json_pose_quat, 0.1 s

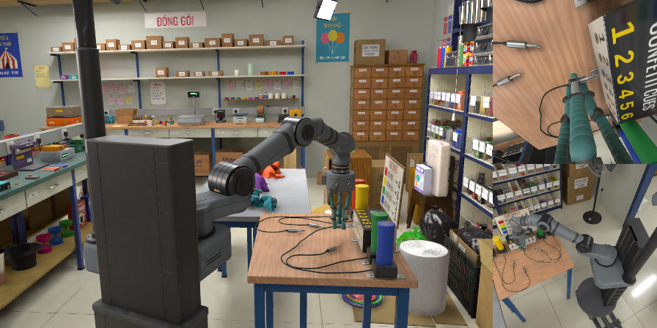R 664 -239 54, 1 1 -100, 70 -72 0, 20. Base. Camera -798 -632 591, 87 46 -20, 46 -89 -2
{"arm": {"position": [0.664, -0.239, 0.054], "rotation": [0.003, -0.927, -0.375, -0.009], "gripper": 0.020}, "base": [0.000, 0.000, 0.000]}

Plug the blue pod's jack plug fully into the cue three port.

{"arm": {"position": [0.665, -0.242, 0.052], "gripper": 0.009}}
